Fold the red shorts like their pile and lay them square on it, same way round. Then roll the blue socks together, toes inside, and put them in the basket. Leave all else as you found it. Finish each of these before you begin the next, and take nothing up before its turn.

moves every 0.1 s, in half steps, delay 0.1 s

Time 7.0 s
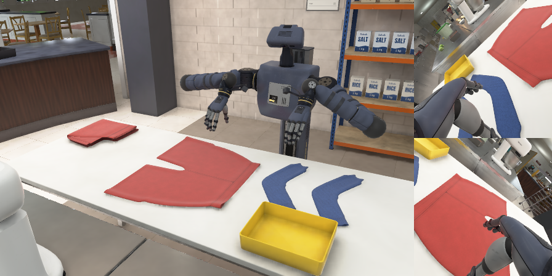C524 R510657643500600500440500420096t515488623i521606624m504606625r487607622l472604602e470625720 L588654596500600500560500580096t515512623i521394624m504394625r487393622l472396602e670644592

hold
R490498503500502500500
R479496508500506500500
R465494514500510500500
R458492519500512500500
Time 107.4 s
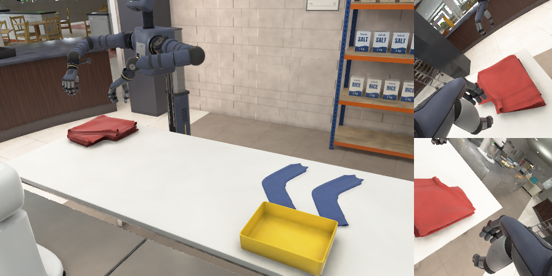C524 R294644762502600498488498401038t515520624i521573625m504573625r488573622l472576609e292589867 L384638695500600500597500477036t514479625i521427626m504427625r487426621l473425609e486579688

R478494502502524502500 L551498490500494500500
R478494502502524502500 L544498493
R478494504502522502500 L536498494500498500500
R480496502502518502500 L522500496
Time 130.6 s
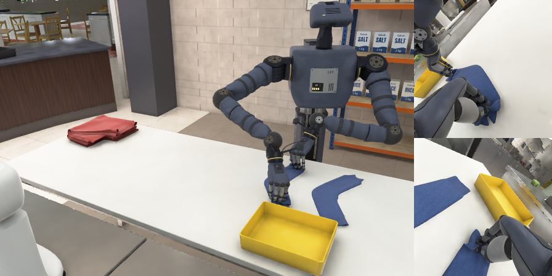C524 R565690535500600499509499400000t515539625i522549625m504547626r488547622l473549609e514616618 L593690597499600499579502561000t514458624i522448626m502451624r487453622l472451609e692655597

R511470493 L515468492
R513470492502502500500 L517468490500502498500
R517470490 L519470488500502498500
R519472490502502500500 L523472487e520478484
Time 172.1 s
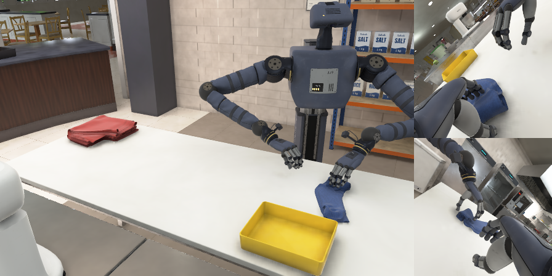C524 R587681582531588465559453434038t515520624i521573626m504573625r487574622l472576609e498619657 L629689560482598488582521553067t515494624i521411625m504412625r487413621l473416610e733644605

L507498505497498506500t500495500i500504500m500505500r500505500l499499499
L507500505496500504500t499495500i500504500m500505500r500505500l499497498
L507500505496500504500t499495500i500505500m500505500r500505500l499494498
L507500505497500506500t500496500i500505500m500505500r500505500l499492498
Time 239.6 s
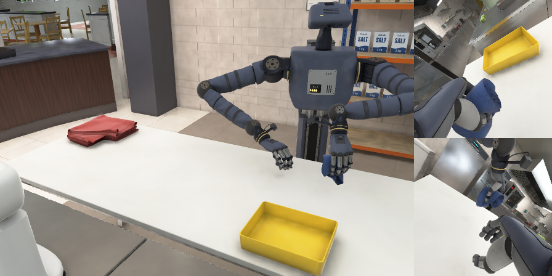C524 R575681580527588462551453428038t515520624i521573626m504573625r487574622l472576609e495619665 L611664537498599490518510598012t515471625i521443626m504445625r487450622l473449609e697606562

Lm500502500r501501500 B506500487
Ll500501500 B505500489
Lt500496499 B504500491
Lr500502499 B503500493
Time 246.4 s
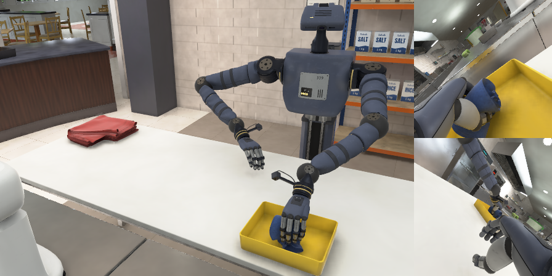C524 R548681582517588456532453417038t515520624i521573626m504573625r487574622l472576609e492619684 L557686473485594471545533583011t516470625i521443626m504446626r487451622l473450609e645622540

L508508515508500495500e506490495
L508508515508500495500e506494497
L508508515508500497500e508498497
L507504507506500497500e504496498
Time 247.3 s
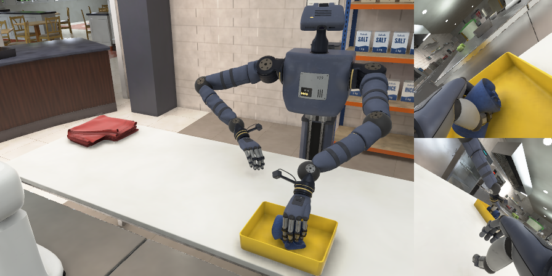C524 R548681582517588456532453417038t515520624i521573626m504573625r487574622l472576609e492619684 L560688476488597477546526585011t516470625i521443626m504446626r487451622l473450609e646620539

L500502500502500500500t499514502i500482503m500482503r498480504l495482503
Lt499530501i500464501m500463501r498460503l497461499
L500502500504500500500t499533499i500466500m500462499r500456499l502457494
Li500475497m501476498r502470497l504471493
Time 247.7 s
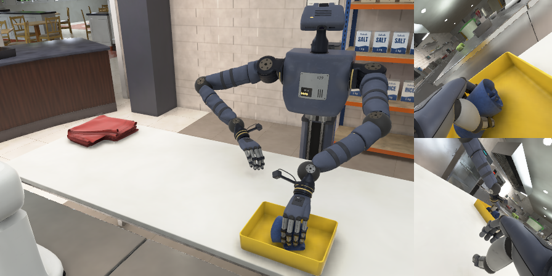C524 R548681582517588456532453417038t515520624i521573626m504573625r487574622l472576609e492619684 L559688476488597479546524586066t515494627i521412628m504413628r485414625l469413610e646620539

L500504500502500498500t500517497m500487498r502485497
L500506498502500498500t500511497r501495498l501496498
L500504498502500498500t501508498m500497499
hold
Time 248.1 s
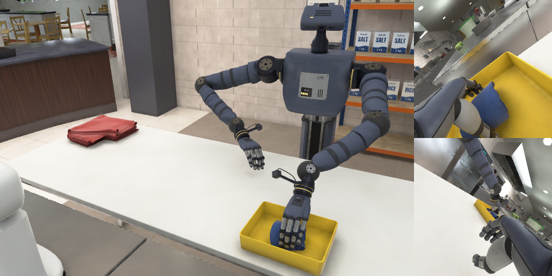C524 R548681582517588456532453417038t515520624i521573626m504573625r487574622l472576609e492619684 L559688476490598481546522586096t515511623i521400625m504400626r487400622l472400605e645620539

L502502500502500500500
Lt500500499
Lt500499500
L500500500500500498500t500498500
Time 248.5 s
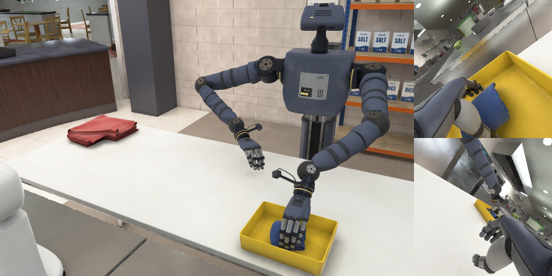C524 R548681582517588456532453417038t515520624i521573626m504573625r487574622l472576609e492619684 L560688477490598482546521586096t515512623i521400625m504400625r487400621l472400605e645620539

Lt500497501
L500500498502500500500t500496501
Lt500496501
L500498500t499496501
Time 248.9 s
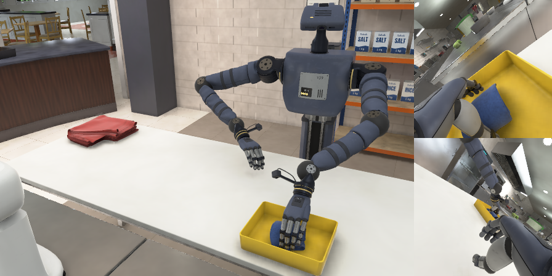C524 R548681582517588456532453417038t515520624i521573626m504573625r487574622l472576609e492619684 L560688476491598483546520587093t515508624i521400625m504400625r487400621l472400605e644619540

L498498500500500500500
L500498500502500498500
hold
hold
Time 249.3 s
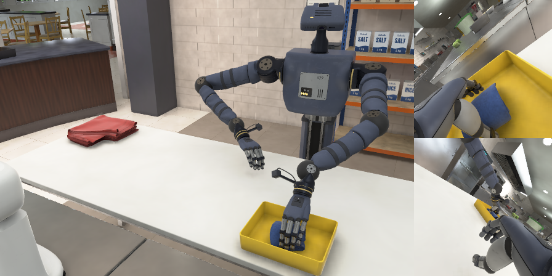C524 R548681582517588456532453417038t515520624i521573626m504573625r487574622l472576609e492619684 L560688476492598484546518587091t515506624i521400625m504400625r487400621l472400605e644619540

L500500500502500500500t500501500
hold
hold
L500498500
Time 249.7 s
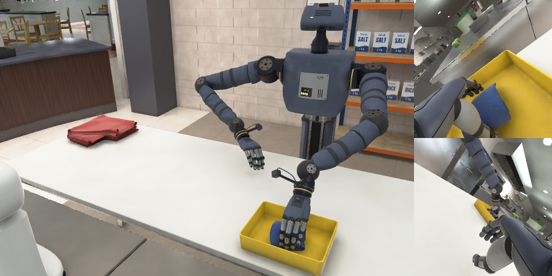C524 R548681582517588456532453417038t515520624i521573626m504573625r487574622l472576609e492619684 L560688476492598485546518587092t515507624i521400625m504400625r487400621l472400605e644619540

L500498500502500500500
hold
L500500500502500498500
hold
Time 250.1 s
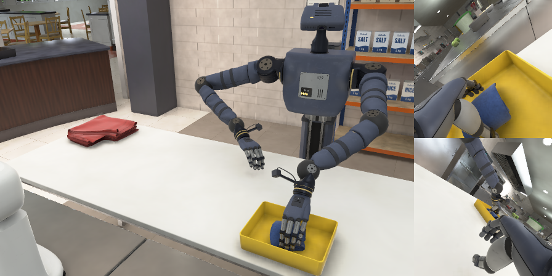C524 R548681582517588456532453417038t515520624i521573626m504573625r487574622l472576609e492619684 L560688476492599486547516587092t515507624i521400625m504400625r487400621l472400605e643619540

hold
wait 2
L500490500
L500478500
L500468502
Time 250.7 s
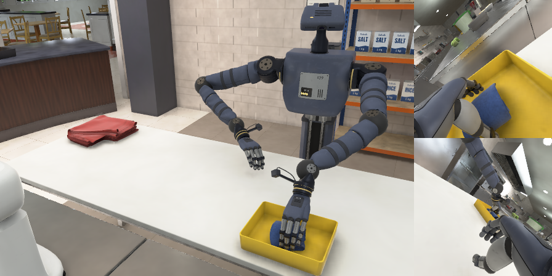C524 R548681582517588457532453417038t515520624i521573626m504573625r487574622l472576609e492619684 L559686476493599486547516587092t515507624i521400625m504400625r487400621l472400605e644618539

L502464502
L502460502
L502458504
L503456506e519470492
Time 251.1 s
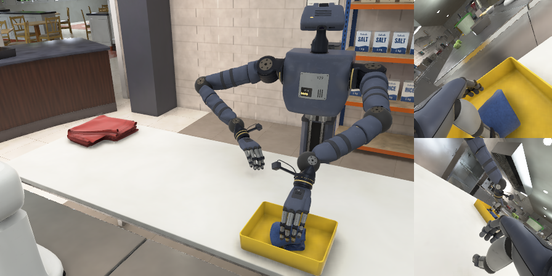C524 R548681582517588456532453417038t515520624i521573626m504573625r487574622l472576609e492619684 L560678477493599486547516587092t515507624i521400625m504400625r487400621l472400605e646614537

L507454507498500502500e521468488
L509456511496500502500
L511458513496500502500
L510460513496500502500
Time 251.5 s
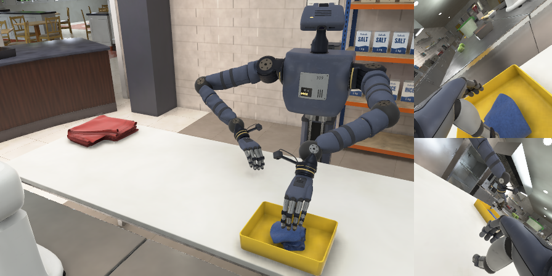C524 R548681582517588456532453417038t515520624i521573626m504573625r487574622l472576609e492619684 L561668479491598483546519586092t515507624i521400625m504400625r487400621l472400605e652608535

L510466513
L509472511498500500500
L507478509
L505488508
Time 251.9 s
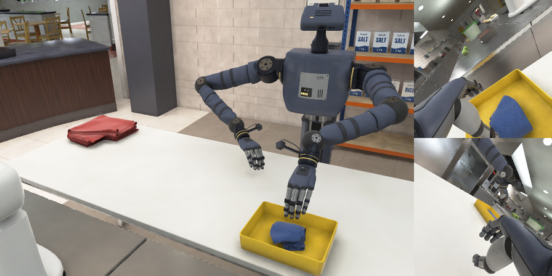C524 R548681582517588456532453417038t515520624i521573626m504573625r487574622l472576609e492619684 L563662481490598481546521586092t515507624i521400625m504400625r487400621l472400605e656605534

L502496502
hold
hold
hold
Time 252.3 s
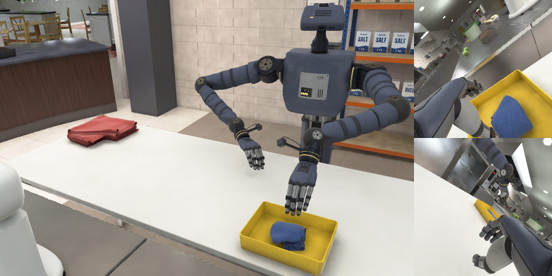C524 R548681582517588456532453417038t515520624i521573626m504573625r487574622l472576609e492619684 L563661482490598482546521586092t515507624i521400625m504400625r487400621l472400605e657604534

L502500500
L504500500 B500500498
R498500502 L504500500 B500500496
R496500504500502500500 L504500500500498500500 B501500495
R496500504 L508500499 B501500494
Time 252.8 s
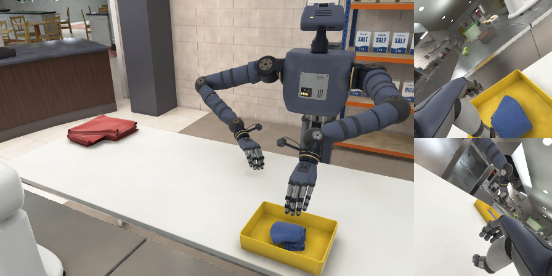C524 R547681583516588456530453417038t515520624i521573626m504573625r487574622l472576609e492619686 L563661482490598482546521586092t515507624i521400625m504400625r487400621l472400605e656604533

R496500504 L512500497500498500500 B501500492
L516500496 B501500491
R498500504500502500500 L520500496500498500500 B501500490
R498500504 L523500493500496500500 B501500489
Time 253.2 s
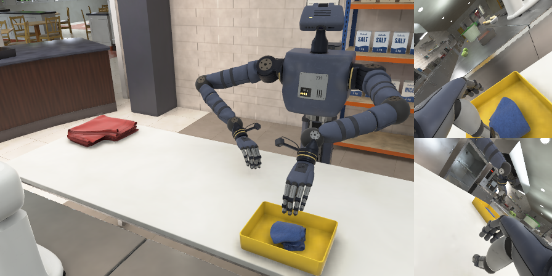C524 R545681585515588456528453416038t515520624i521573626m504573625r487574622l472576609e493619690 L561661482490598482547521586092t515507624i521400625m504400625r487400621l472400605e656605532

R498500504 L525500493500496500500e516492496 B501500487
R498498502 L527500493500494500500 B501500486
R496500502 L529498493500494500500 B501500485
R496500502500502500500 L535500492500494500500 B502500485
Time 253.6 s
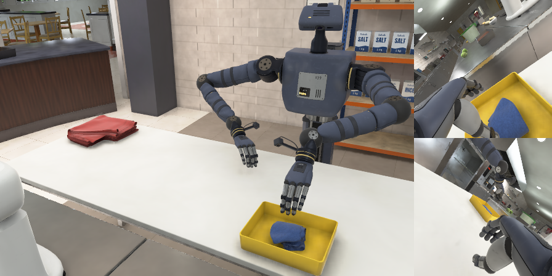C524 R541681588513588455524453415038t515520624i521573626m504573625r487574622l472576609e494619696 L560661483490598482547521586092t515507624i521400625m504400625r487400621l472400605e655603530

R498500502 L539500490500494500500 B502500484
R500500502 L541500487500494500500 B502500482
R498500504 L541500489500494500500 B502500481
L543500489500494500500 B502500480
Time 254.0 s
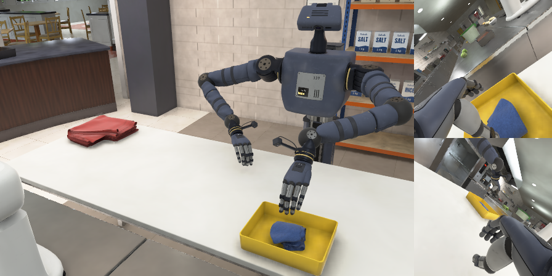C524 R537681592510589455519453414038t515520624i521573626m504573625r487574622l472576609e496618703 L559661483490598482548521585092t515507624i521400625m504400625r487400621l472400605e655604526

R498500504500502500500 L547500487500494500500e534494496 B502500480
R498500502 L549500487500492500500e540494498 B502500479
R498500502 L551498484500492500500e540494498 B502500478
R498500502 L553500484500492500500e538498498 B502500477
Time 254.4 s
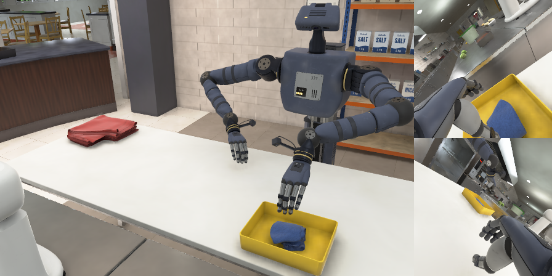C524 R533681598507588454513453412038t515520624i521573626m504573625r487574622l472576609e499618711 L558661484489598482549521585092t515507624i521400625m504400625r487400621l472400605e654603523

L555500484500490500500e544498499 B503500477
R498500502 L559500483500490500500e544496499 B503500477
L559500483502492498500 B502500476
R500500502500502500500 L559500483502492500500 B502500475
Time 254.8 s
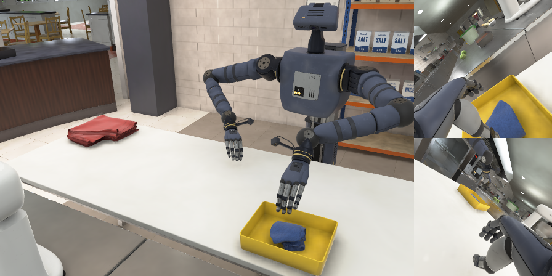C524 R528681604504589454507454412038t515520624i521573626m504573625r487574622l472576609e503618719 L558661484489598481549521585092t515507624i521400625m504400625r487400621l472400605e654602520

L561500483500490500500 B503500475
R500498502 L562500483500490500500 B503500475
L562500481500490500500 B502500475
R500500500 L562500481500490500500 B502500475
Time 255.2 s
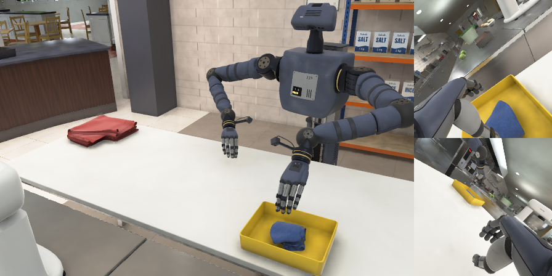C524 R524681611500589453499453412038t515520624i521573626m504573625r487574622l472576609e508618728 L557661484489598482549521584092t515507624i521400625m504400625r487400621l472400605e654602517

L562500483500490500500 B503500476
L562500481500490498500e549492505 B503500475
L562502481500490498500e549488505 B502500475
L562500481500490500500 B502500475
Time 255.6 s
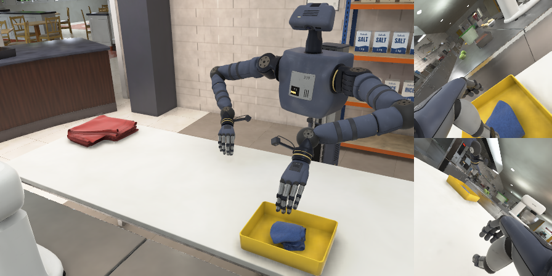C524 R520681619496589454492453412038t515520624i521573626m504573625r487574622l472576609e513618735 L557661484489598482549521584092t515507624i521400625m504400625r487400621l472400605e654601515

L562498483500490500500 B503500476
L562498483500490500500 B503500477
R500500498 L560502481502490500500 B502500477
L558502481502490500500 B502500477
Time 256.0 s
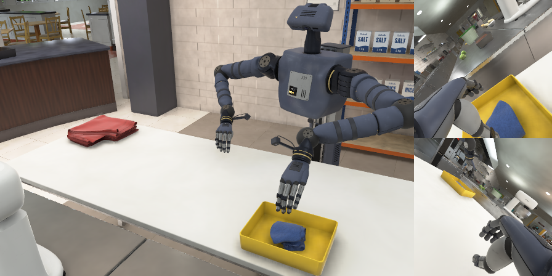C524 R517681625493588454486453413038t515520624i521573626m504573625r487574622l472576609e518618742 L558661484489598481549521585092t515507624i521400625m504400625r487400621l472400605e655601514

L557500484500490500500 B502500477
R500500498 L557498484500490498500 B502500479
R500500496500498500500 L557500484500492498500 B502500480
L555500484500492500500 B502500480
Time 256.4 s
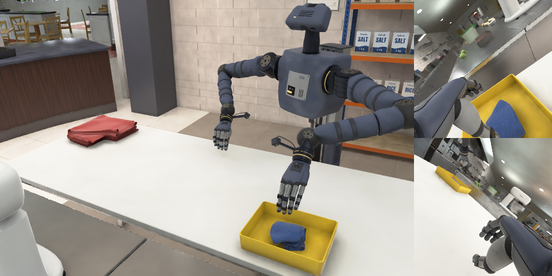C524 R515681632490588454481453414038t515520624i521573626m504573625r487574622l472576609e524618748 L559661484490598482548521585092t515507624i521400625m504400625r487400621l472400605e655601513

R502500498 L553500484500492500500 B502500480
L549500485500492500500 B502500482
R502500498 L547500487500492500500 B502500483
R500500496 L547500487500492500500 B502500484
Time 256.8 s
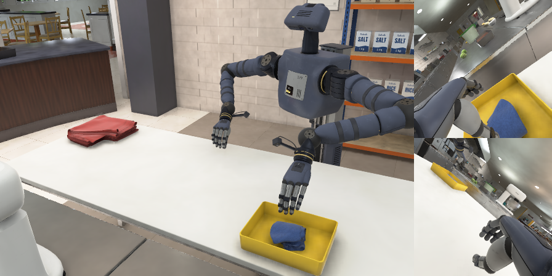C524 R513681637488588455476453415038t515520624i521573626m504573625r487574622l472576609e528618753 L559661483490598482548521585092t515507624i521400625m504400625r487400621l472400605e656600513

R500500496500498500500 L545500487500494500500 B502500485
R500500496 L541500487500494500500 B502500486
L537500490500494500500 B501500487
R502500498 L535500490500494500500 B501500488
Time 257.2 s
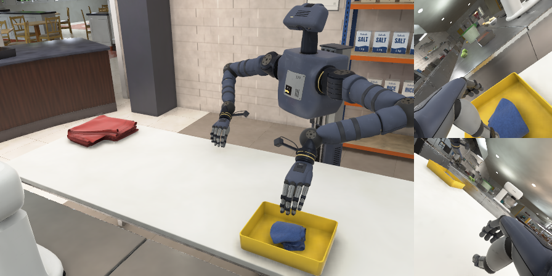C524 R512681640486588455473453416038t515520624i521573626m504573625r487574622l472576609e531619756 L560661483489598481548521585092t515507624i521400625m504400625r487400621l472400605e656599513

R502500496 L533500490500494500500 B501500489
R502498496500498500500 L531500490500494500500 B501500491
R500500496 L525500493 B501500492
R500500496 L523500493500496500500 B501500493
